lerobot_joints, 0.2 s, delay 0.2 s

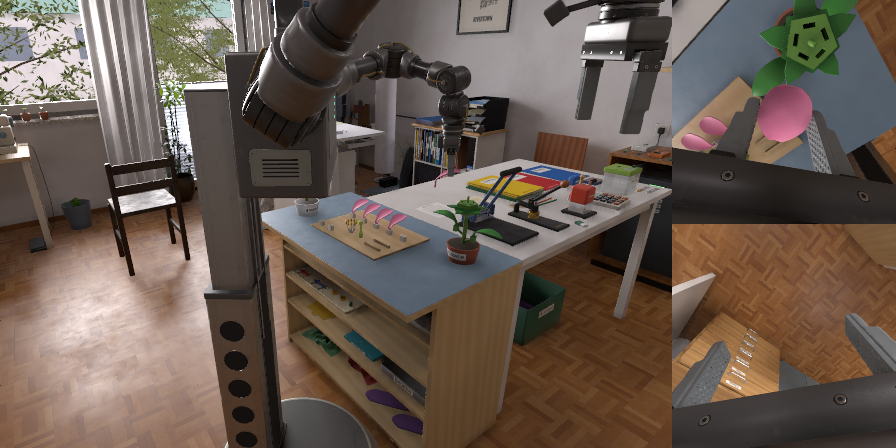R joints 145 28 -139 87 -77 47 134, 531 -345 590, 0 0 -100, 0 100 0, 110. L joints 106 56 -117 103 -73 4 -59, 496 427 307, 4 -1 -100, -25 -97 0, 46. Torso joints 862. Base. Camera 196 -957 681, -6 92 -38, 100 5 -2
{"right_j1.pos": 144.6, "right_j2.pos": 27.8, "right_j3.pos": -138.8, "right_j4.pos": 87.4, "right_j5.pos": -77.2, "right_j6.pos": 46.8, "right_j7.pos": 134.0, "right_grip.pos": 100, "left_j1.pos": 106.4, "left_j2.pos": 56.4, "left_j3.pos": -117.2, "left_j4.pos": 103.4, "left_j5.pos": -73.0, "left_j6.pos": 4.4, "left_j7.pos": -58.6, "left_grip.pos": 42, "t1.pos": 862.1, "forward.pos": 0.0, "left.pos": 0.0, "turn_left.pos": 0.0}

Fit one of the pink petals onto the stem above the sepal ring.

{"right_j1.pos": 144.8, "right_j2.pos": 27.8, "right_j3.pos": -138.8, "right_j4.pos": 87.3, "right_j5.pos": -77.4, "right_j6.pos": 46.9, "right_j7.pos": 133.9, "right_grip.pos": 100, "left_j1.pos": 104.8, "left_j2.pos": 39.7, "left_j3.pos": -117.8, "left_j4.pos": 91.7, "left_j5.pos": -67.5, "left_j6.pos": 10.3, "left_j7.pos": -87.1, "left_grip.pos": 39, "t1.pos": 860.8, "forward.pos": 0.0, "left.pos": 0.0, "turn_left.pos": 0.0}
